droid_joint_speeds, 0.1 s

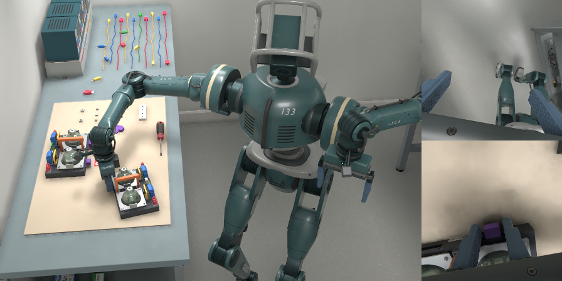R joints 40 81 -44 100 -98 88 60, 395 -466 30, 0 0 -100, -69 -72 0, 31. L joints -13 128 36 104 131 -97 33, 365 316 323, 0 0 -100, 0 -100 0, 110. Torso joints 366. Base. Camera 1486 542 1339, -69 -38 -61, -48 88 -1

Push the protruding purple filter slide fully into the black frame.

[0.15, 0.04, 0.10, 0.05, 0.08, 0.24, 0.01, 0.71, 0.01, -0.01, 0.00, 0.00, 0.00, 0.00, 0.00, 0.00, 0.000, 0.000, 0.000, 0.00]
